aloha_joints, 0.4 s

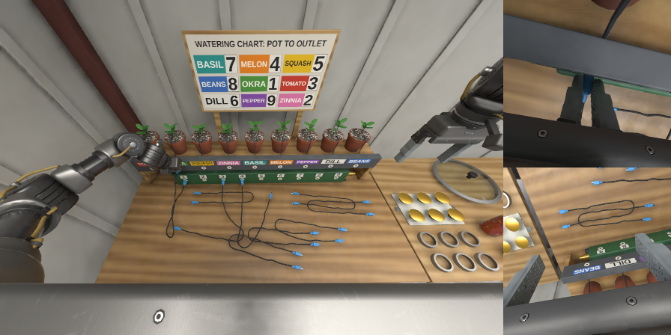R joints -25 132 17 115 -61 28 138, 428 -465 441, 0 0 -100, 0 100 0, 110. L joints 53 44 -61 85 -66 -37 -68, 612 359 148, 40 1 -92, 2 -100 0, 12. Torso joints 915. Base. Head 0 52. Camera 126 0 784, 62 0 -79, 0 -100 0
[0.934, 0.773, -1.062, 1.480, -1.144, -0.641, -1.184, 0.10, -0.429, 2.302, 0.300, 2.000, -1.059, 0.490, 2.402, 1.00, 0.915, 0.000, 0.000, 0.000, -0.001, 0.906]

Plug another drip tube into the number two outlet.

[0.932, 0.775, -1.061, 1.483, -1.144, -0.642, -1.182, 0.24, -0.429, 2.301, 0.300, 2.001, -1.059, 0.489, 2.403, 1.00, 0.915, 0.000, 0.000, 0.000, -0.001, 0.906]
